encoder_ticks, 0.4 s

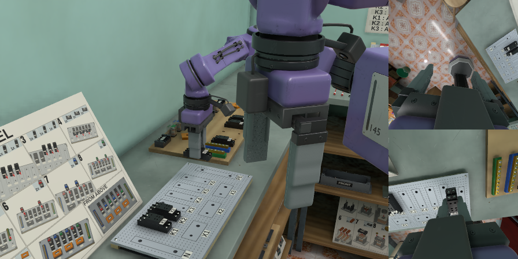R joints 108 67 72 112 -51 -104 115, 464 -296 90, -1 0 -100, -63 -78 1, 22. L joints 155 16 20 74 11 -105 46, 542 249 330, 0 0 -100, 0 -100 0, 94. Torso joints 722. Camera 743 604 549, -26 -88 -39, -96 29 1
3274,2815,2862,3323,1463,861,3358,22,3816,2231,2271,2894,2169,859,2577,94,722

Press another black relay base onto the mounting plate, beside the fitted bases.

3234,2577,2884,3142,1474,913,3393,0,3816,2231,2271,2893,2170,857,2577,94,722
